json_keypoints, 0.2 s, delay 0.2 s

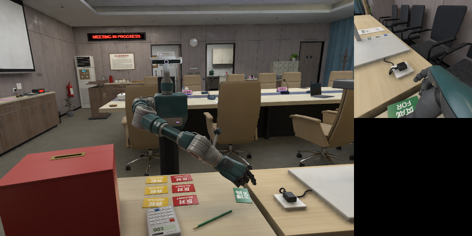R 625 268 89, -38 47 -80, 74 67 4, 56, tips 15 -2 124, 15 95 126, 6 44 74, -10 40 66, -22 39 60. Camera 1323 -25 511, -97 6 -23, 7 100 -3
{"arm": {"points": [670.4, 211.3, 184.1, 596.3, 242.4, 87.2, 653.0, 293.2, 90.1], "thumb": [15.3, -1.8, 124.5], "index": [14.9, 95.0, 125.5], "middle": [6.3, 43.7, 74.1], "ring": [-9.8, 40.1, 65.8], "little": [-21.6, 39.3, 59.8]}}

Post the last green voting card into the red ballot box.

{"arm": {"points": [671.3, 216.2, 150.6, 595.8, 248.6, 55.3, 653.1, 298.2, 56.9], "thumb": [15.3, -2.0, 124.4], "index": [15.0, 95.2, 125.5], "middle": [6.3, 43.8, 74.2], "ring": [-9.9, 40.1, 65.4], "little": [-21.8, 39.5, 59.2]}}
